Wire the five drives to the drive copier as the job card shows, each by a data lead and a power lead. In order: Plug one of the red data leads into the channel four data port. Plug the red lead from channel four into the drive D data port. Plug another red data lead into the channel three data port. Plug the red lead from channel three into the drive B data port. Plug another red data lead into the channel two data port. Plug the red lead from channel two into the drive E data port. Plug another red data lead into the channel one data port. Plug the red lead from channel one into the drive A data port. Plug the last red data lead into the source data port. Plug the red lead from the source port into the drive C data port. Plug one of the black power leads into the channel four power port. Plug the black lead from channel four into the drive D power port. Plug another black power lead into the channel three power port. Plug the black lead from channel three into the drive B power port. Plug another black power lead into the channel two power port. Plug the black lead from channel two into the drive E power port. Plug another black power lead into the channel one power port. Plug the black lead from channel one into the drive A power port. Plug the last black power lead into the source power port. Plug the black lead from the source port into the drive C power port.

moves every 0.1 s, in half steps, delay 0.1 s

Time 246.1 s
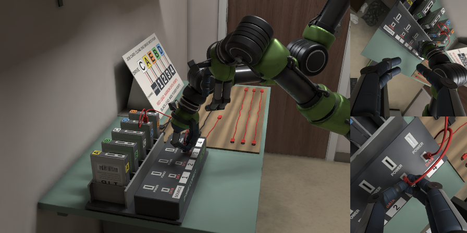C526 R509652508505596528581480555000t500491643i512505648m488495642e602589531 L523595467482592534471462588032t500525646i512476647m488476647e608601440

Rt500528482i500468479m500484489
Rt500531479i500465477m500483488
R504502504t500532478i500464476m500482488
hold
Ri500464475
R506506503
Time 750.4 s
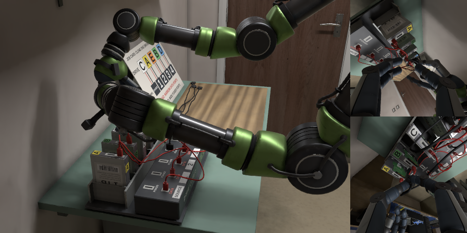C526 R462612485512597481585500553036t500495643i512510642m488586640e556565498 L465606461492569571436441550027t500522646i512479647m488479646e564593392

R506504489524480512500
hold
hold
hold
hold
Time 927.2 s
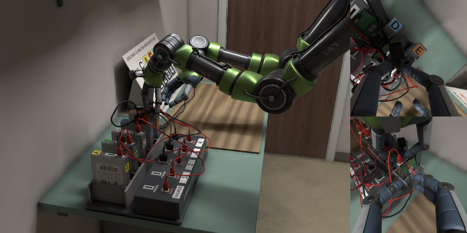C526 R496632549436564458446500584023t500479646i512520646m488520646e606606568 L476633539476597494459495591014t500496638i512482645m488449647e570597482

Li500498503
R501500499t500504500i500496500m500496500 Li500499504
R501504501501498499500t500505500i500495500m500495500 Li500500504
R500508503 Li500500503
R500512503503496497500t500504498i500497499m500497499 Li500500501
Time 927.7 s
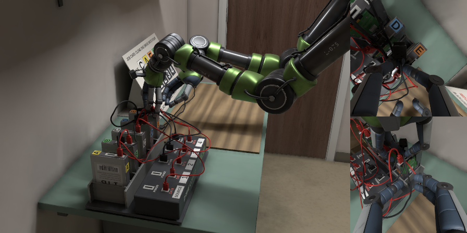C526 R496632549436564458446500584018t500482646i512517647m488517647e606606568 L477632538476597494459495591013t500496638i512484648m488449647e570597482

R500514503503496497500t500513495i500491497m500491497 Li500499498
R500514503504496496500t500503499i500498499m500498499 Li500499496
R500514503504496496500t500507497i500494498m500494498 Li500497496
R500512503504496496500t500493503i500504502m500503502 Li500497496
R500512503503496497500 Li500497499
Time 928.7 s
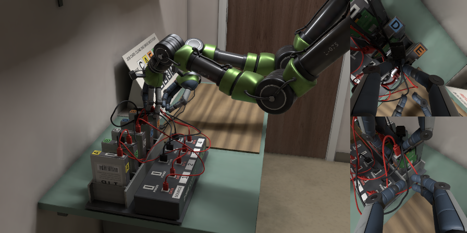C526 R495638550441569458441499581012t500485646i512514647m488514647e603604569 L477633538476597494459495591013t500496638i512483645m488449647e570597482

R494508494 Li500501503
R493508493
R493508493
Li500499500
Li500498498
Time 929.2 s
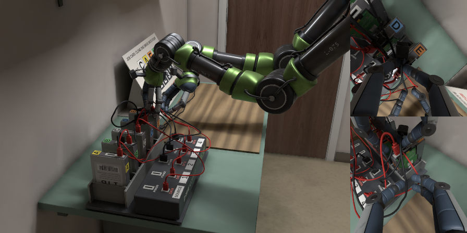C526 R494640549441569458441500581012t500485646i512514647m488514647e601603569 L477632538476597494459495591012t500496638i512485648m488449647e570597482

Li500496497
Li500496496
Li500496498
Li500497501
Li500500503
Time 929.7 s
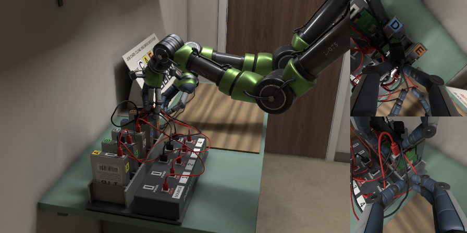C526 R493640549441569458441500581012t500485646i512514647m488514647e601603569 L476633538476597494459495591013t500496638i512482643m488449647e570597482

Li500502503
L504498499i500503503
R503498500 Li500503503
Li500503503
hold
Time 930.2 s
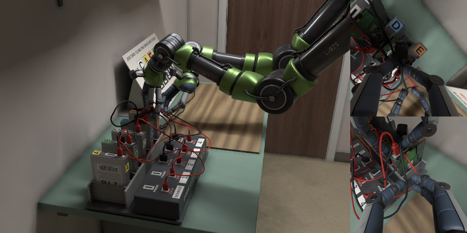C526 R494640549441569458441499581012t500485646i512514647m488514647e601603569 L477633538476597494459495591013t500496638i512484647m488449647e570597482

Li500501500
Li500500497
Li500497496
Li500494496
Li500494497
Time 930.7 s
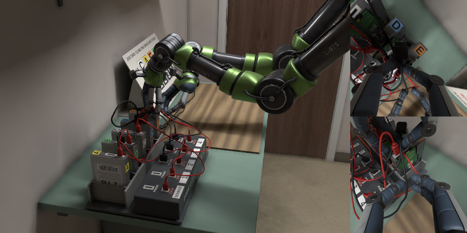C526 R494640549441569458441500581012t500485646i512514647m488514647e601603569 L477633538476597494459495591012t500496639i512485646m488449647e570597482

Li500496500
Li500500502
Li500502503
hold
Li500502502
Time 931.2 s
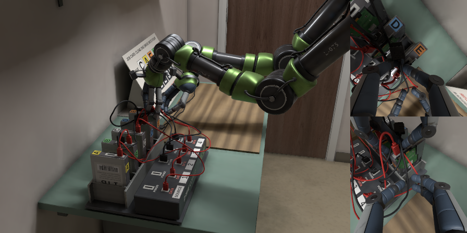C526 R494640549441569458441500581012t500485646i512514647m488514647e601603569 L477633539476597494459495591014t500496639i512482645m488449647e571598482

Li500502502
Li500502502
Li500501502
Li500500501
Li500499500
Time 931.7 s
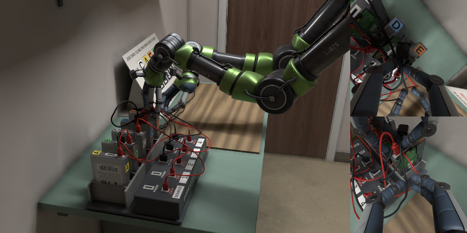C526 R494640549441569458441499581012t500485646i512514647m488514647e601603569 L477632538476597494459495591012t500496639i512485648m488449647e570597482

R500502497 Li500498499
R497504494 Li500497498
R494508492 Li500496498
R494508492 Li500496499
R494508492 Li500497501
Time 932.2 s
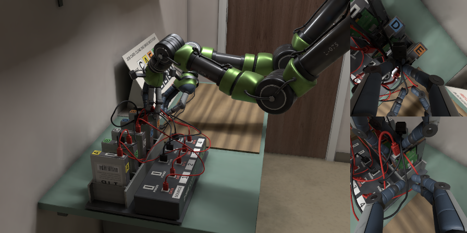C526 R493641549441569458441500581012t500485646i512514647m488514647e600603569 L477633539476597494459495591013t500496639i512483645m488449647e570597482

R494508492 Li500498503
Li500499504
Li500501504
Li500500504
hold
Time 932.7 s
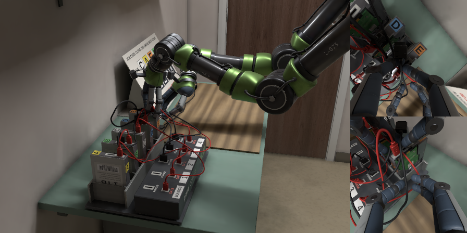C526 R492642548441569458441500581012t500485646i512514647m488514647e599602569 L477632538476597494459495591013t500496639i512484648m488449647e570597482

Li500499500
Li500498498
Li500495496
Li500494496
R501498499 Li500495496
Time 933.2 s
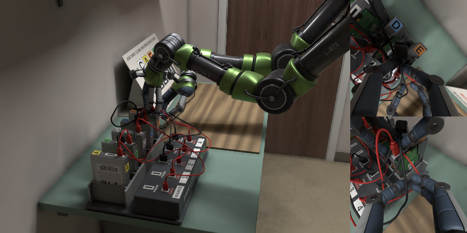C526 R492642548441569458441500581012t500485646i512514647m488514647e599602569 L477633538476597494459495591013t500496639i512484646m488449647e570597482

R501498499 Li500498500
Li500501502
Li500502503
hold
Li500502502
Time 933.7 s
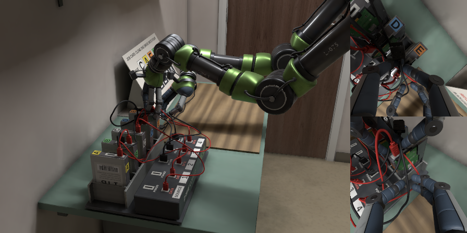C526 R492642548441569458441500581012t500485646i512514647m488514647e599602569 L477633538476597494459495591014t500496639i512482645m488449647e571598482

Li500502502
Li500502503
hold
hold
Rt500505500i500495500m500495500 Li500501499
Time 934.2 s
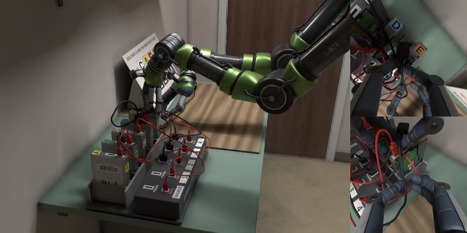C526 R492642547441569458441499581012t500485646i512514647m488514647e599602569 L477632538476597494459495591012t500496639i512485648m488449647e570597482

R503500500 Li500497499
Rt500505500i500495500m500495500 Li500496499
Rt500505500i500495500m500495500 Li500496499
Rt500505500i500495500m500495500 Li500496499
Rt500505500i500494500m500495500 Li500496500
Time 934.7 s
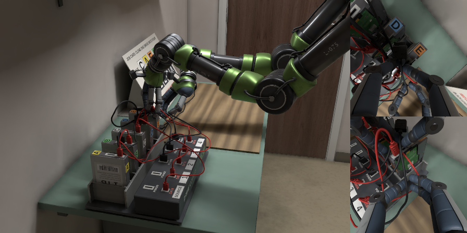C526 R492642548441569458441500581001t500490646i512508647m488508647e599602569 L477633538476597494459495591013t500496639i512484646m488449647e570597482

Rt500505500i500494500m500494500 Li500497501
R501498499i500497500m500497500 Li500500501
Rt500506498i500495498m500495498 Li500503501
Rt500512495i500491496m500491496 Li500504501
Rt500515492i500488494m500488494 Li500504501
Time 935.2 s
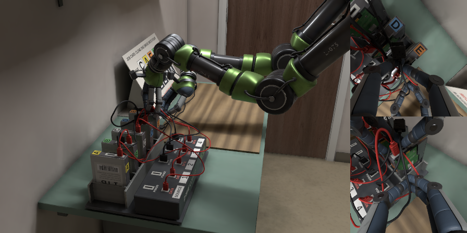C526 R492642548441569458441500581000t500495646i512504648m488504647e599602569 L477633538476597494459495591013t500496639i512484646m488449647e570597482

Ri500488494
Li500500501
Li500498501
Li500495501
Li500494501
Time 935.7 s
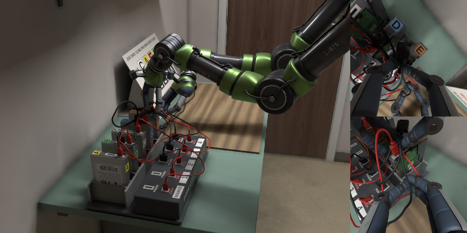C526 R492642548441569458441499581000t500497645i512503647m488502647e599602569 L477633538476597494459495591012t500496639i512486647m488449647e570597482

Li500494500
Li500494501
Li500494501
Li500494502
Li500495502
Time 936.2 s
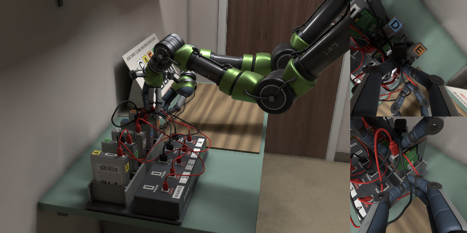C526 R492642548441569458441500581000t500497645i512503647m488502647e599602569 L477633539476597494459495591013t500496639i512484646m488449647e570597482

Li500497502
Li500498502
Rt500508495i500492496m500493496 Li500499502
Rt500498498i500502498m500502498
Rt500490500i500509500m500510500
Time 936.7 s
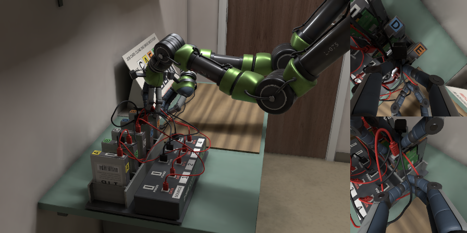C526 R492642548441569458441500581000t500497645i512503647m488502646e599602569 L477633538476597494459495591013t500496639i512484647m488449647e570597482

Rt500489501i500510501m500511501 Li500498501
Ri500508501
Li500497500
Rt500499500 Li500496500
Ri500501500 Li500496499
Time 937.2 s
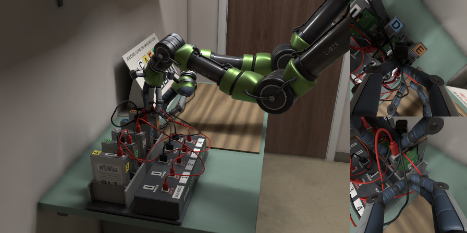C526 R492642548441569458441500581010t500486646i512512647m488513647e599602569 L477633538476597494459495591013t500496639i512484647m488449647e570597482

Li500496500
Li500496501
R506498500m500501500 Li500498502
R509498503 Li500501501
R511500506 Li500503501
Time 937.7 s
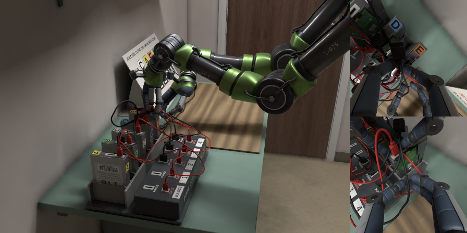C526 R492642548441569458441500581010t500486645i512513647m488513647e600602569 L477633539476597494459495591013t500496639i512483646m488449647e570597482

R513500507 Li500503501
R513500507
R513500507 Li500501501
R513500507 Li500498501
R513500507 Li500496501
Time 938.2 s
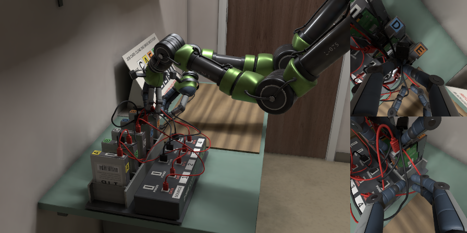C526 R494643549441569458441499581010t500486645i512513647m488513647e601603569 L477633538476597494459495591012t500496639i512486647m488449647e570597482

Li500494501
R506498503 Li500494500
hold
Li500494501
Rm500500499 Li500494502
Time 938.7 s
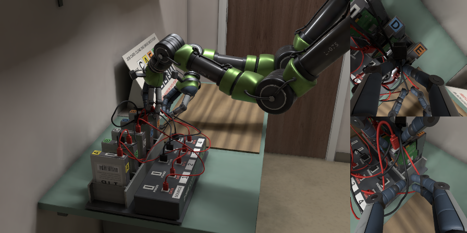C526 R495643550441569458441500581010t500486645i512513647m488513647e602604569 L477633539476597494459495591013t500496639i512484646m488449647e570597482

Li500496502
Li500498502
Rm500501501 Li500500501
Li500500501
hold
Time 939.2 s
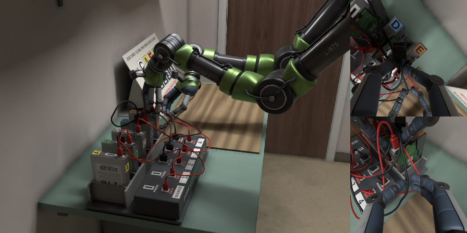C526 R495643550441569458441500581010t500486645i512513647m488513646e602604569 L477633538476597494459495591013t500496639i512484646m488449647e570597482

Li500500501
hold
hold
Li500499501
Li500498501
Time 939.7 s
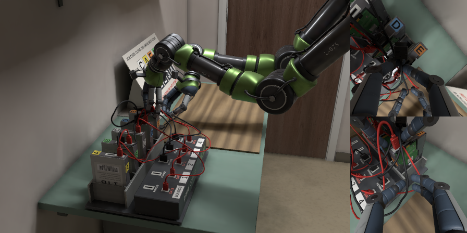C526 R495643550441569458441500581011t500486645i512513647m488514647e602604569 L477633538476597494459495591013t500496639i512485647m488449647e570597482

Rt500505500i500495500m500495500 Li500497501
R504500499
Rt500505500i500495500m500495500 Li500496501
Rt500505500i500494500m500494500 Li500496501
R503498497t500505500i500494500m500495500
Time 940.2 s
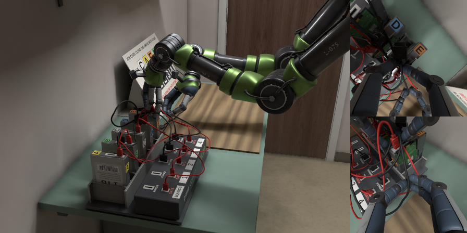C526 R496643550441569458441499581001t500490646i512509647m488509647e603604569 L477633538476597494459495591013t500496639i512484647m488449647e570597482

Rt500506500i500493500m500494500 Li500496501
Rt500503499i500492499m500493499
Rt500507497i500493497m500494498
Rt500514493i500488494m500490495
Rt500520490i500485492m500486493
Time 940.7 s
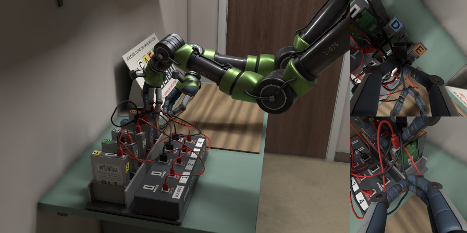C526 R496643550441569458441500581000t500491647i512506649m488505648e603604569 L477633539476597494459495591013t500496639i512483646m488449647e570597482

Li500497502
hold
Li500498502
hold
Lt500511504i500493500m500514501
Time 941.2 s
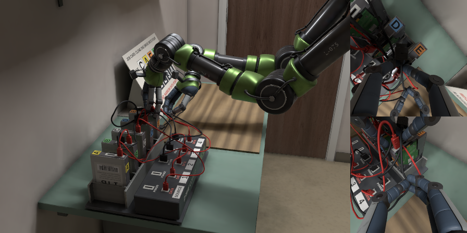C526 R496643550441569458441500581000t500494646i512505647m488503647e603604569 L477633539476597494459495591013t500496639i512484647m488449647e570597482

R501496499 Lt500545506i500482499m500519500
R503494500 L501500499t500546506i500470499m500508500
R503490500 Lt500540502i500459497m500495499
R504488501 L503494500t500522500i500459495m500490499
R504486501 Lt500511500i500465495m500490499
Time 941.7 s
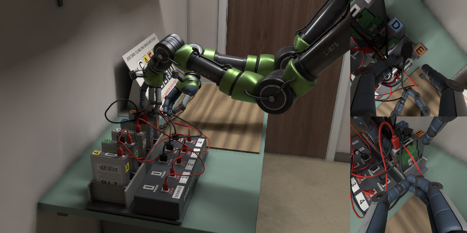C526 R496642550441569458441500581000t500494646i512505647m488503647e603604569 L477633538476597494459495591065t500542646i512464646m488455647e570597482

R504486501 L501494496t500504500i500470495m500494499
R504488499
R504488499 L503494491i500477496m500502501
R503486497 Lm500504501
R503486500 L503494491m500506501
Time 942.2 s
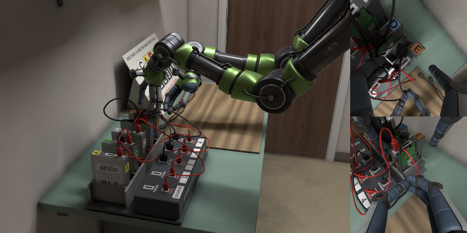C526 R496640551441569458441500581000t500494645i512505647m488503647e603605569 L477632540476597495459495591092t500552646i512445645m488442646e570597482

R503486500 Li500482497m500507501
R503488500 Li500483497m500508501
R504488499 Li500484498m500508501
R504488499 Li500485498m500509501
R504486499 L503496491i500485498
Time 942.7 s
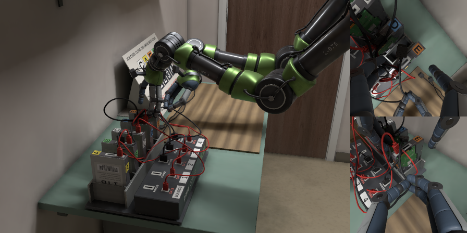C526 R496638551441569458441500581000t500494645i512505647m488503647e603604569 L477632539476597495459495591090t500552646i512445646m488445646e570597482

R503486500 L504492493i500486498m500508501
L506488494i500486497m500508500
L506486494i500487497
L506486494i500487497
L507484496i500487497
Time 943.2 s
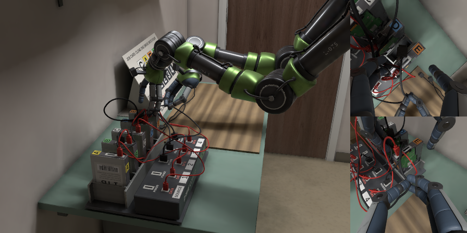C526 R496636551441569458441500581000t500494645i512505647m488503647e603604570 L477630539476597495459495591087t500552646i512446647m488450647e570597482

L507484496i500487498
L507484496i500487498
L507480496i500488498
R503498497 L507474496i500490498m500504501
L506468494i500491498
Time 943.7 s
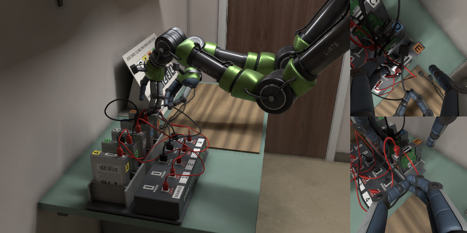C526 R496636551441569458441500581000t500494645i512505647m488503647e603604570 L478628539476597495459495591088t500552646i512445647m488450646e571597482

L506466494i500493498
L506466494i500496498m500504500
L506466494i500497498
L506466494i500498499
L506466494i500499500
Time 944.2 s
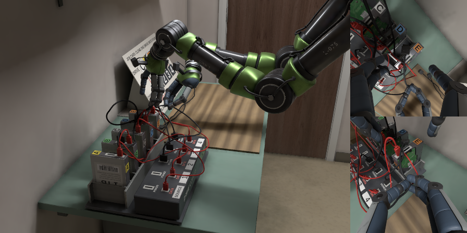C526 R496636551441569458441500581000t500494645i512505647m488503647e603604570 L479621538476597494459495591089t500552646i512443645m488449647e570597483

L504466496i500501500
L504466496i500503501
L504470499i500504501m500506500
Li500504501
Li500504501m500507500
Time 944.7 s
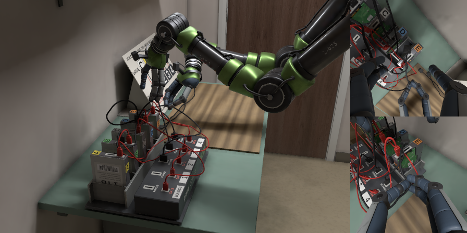C526 R496636551441569458441500581000t500494645i512505647m488503647e603604570 L479617537476597495459495591090t500552646i512445646m488447647e569596483

Lm500508500
L501490501i500503500m500508499
Lm500508499
Li500502500m500508499
hold
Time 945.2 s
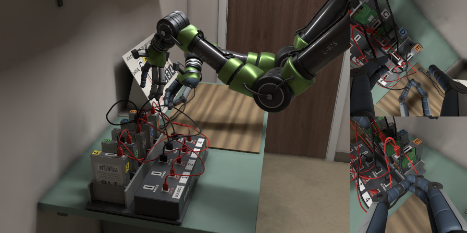C526 R496636551441569458441499581000t500494645i512505647m488503647e603604570 L480616537476597495459495591086t500552646i512450646m488448647e569596483

hold
R504498499
Li500499500m500508500
hold
R503498500 Li500498500
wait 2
Li500498500m500494500
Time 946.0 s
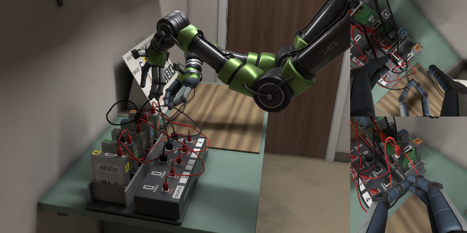C526 R497636551441569458441500581000t500494645i512505647m488503647e603605570 L480616537476597495459495591086t500552646i512450647m488449647e569596483

Lm500492500
Lm500491499
Lm500493499
Lm500494499
Lm500495500
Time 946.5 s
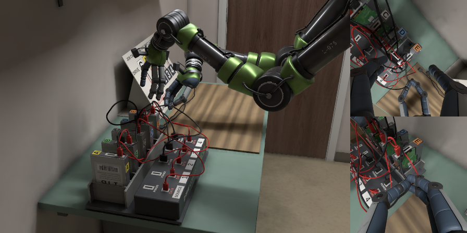C526 R497636551441569458441500581000t500494645i512505647m488503647e603604570 L479615537476597495459495591091t500552646i512449647m488439646e569596483

Lm500496500
Lm500496500
Lm500496500
Lm500496500
Lm500496499
Lm500495499
hold
Lm500496499
L499488496t500492500i500508500m500513502
L496472490t500489500i500512500m500516502
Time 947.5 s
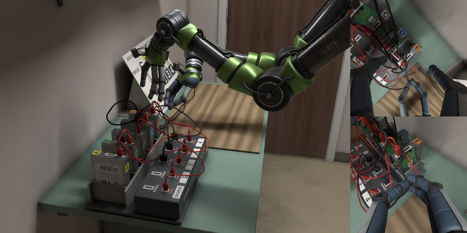C526 R497636551441569458441500581000t500494645i512505647m488503647e603604570 L479615537476597494459495591098t500552646i512449647m488425645e569596483

L490456485t500489500i500512500m500515501
L488446483t500489500i500512500m500512500
R501492499501502499500 L487442482t500488500i500512500m500512500
R501482499503506500500 L487440482t500490500i500505500m500512500
R503472500504512501500 L490452485t500495500i500505500m500512500
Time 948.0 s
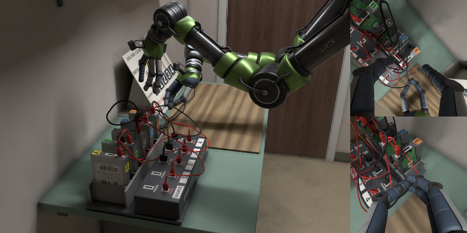C526 R497636551441569458441500581000t500495645i512505647m488503647e603604570 L477607535476597494459495591063t500536646i512466647m488447647e565593484

R504466499504514504500 L496468490t500497500i500504500m500512500
R504462499504516504500 Lm500512500
R504462499504516504500 Lm500512500
R504462501504516504500 Lt500498499i500502499m500501500
R507460501506516506500 L501498499t500493498i500505499m500502500
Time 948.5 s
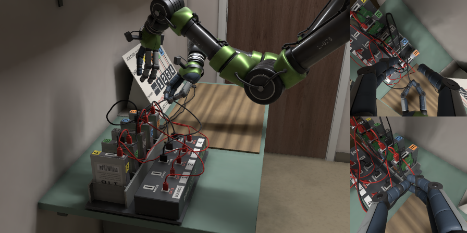C526 R497629552436569467450496587000t500495645i512505647m488503647e607607568 L476601533476597494459495591044t500530646i512471647m488466647e563591484

R510458504506518506500 Lt500501500i500499500m500505500
R513458507507518504500 Li500499500
R514456508507520504500 Lt500504501
R514458508507520504500 Lt500501500i500499500
R520462508506520506500
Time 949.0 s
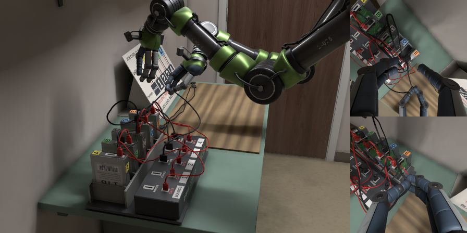C526 R498621553431569477460491591000t500495645i512505647m488503647e610609566 L476601533476597494459495591041t500529646i512472646m488470647e563591484

R533470512506518506500
R543476516506518506500
R550482521506520506500
R550482521506520506500 L510496504503506500500
R553484520507520504500 L524490515510516498500
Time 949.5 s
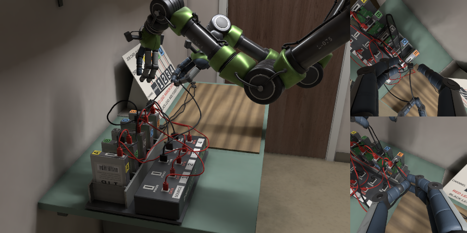C526 R504616556426567490474486595000t500495645i512505647m488503647e618612565 L476601533476597494459495591041t500529645i512472646m488471647e563591484

R554486513507520504500 L539486524514526497500
R561490501507520504500 L547484529517530497500
R566494489509522506500 L549484530520534497500
R570496482509524506500 L550484532520534497500
R572496481509524506500 L549488530520534497500
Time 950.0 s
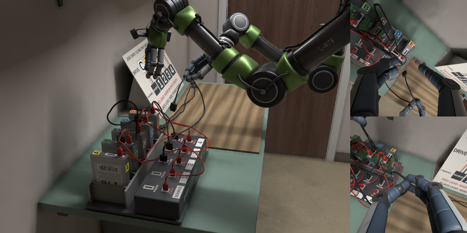C526 R516613558424564505490480597000t500495645i512505647m488503647e634616561 L483599538478597508476486596041t500529645i512472646m488471647e565593482

R572496481507524507500 L550498529520534497500
R565498482506518506500 L550508526521534495500
R552498484 L548512525521534495500
R541498487501506501500 L547516523518534496500
R534498488 L547516523518534496500
